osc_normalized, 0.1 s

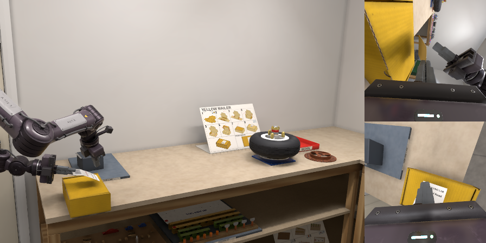R 511 -13 164, 25 40 -88, 31 -89 -32, 0. L 412 -8 143, 94 -29 -16, 17 -1 99, 0. Base. Camera 194 -1441 664, 44 87 -22, 89 -45 1

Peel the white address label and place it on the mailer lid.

[0.000, 0.003, 0.000, 0.000, 0.000, 0.000, 1.00, 0.000, 0.003, 0.000, 0.000, 0.000, 0.000, 0.99, 0.000, 0.000, 0.000]
